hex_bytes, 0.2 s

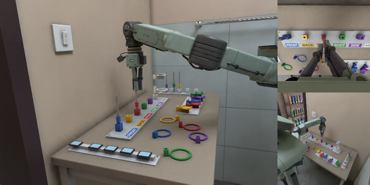R -18 181 905, 0 100 0, 37 0 93, 4. Base. Camera 324, -1 22 97, 100 5 0

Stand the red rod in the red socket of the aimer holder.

7FF80182E800800800FFF800800800
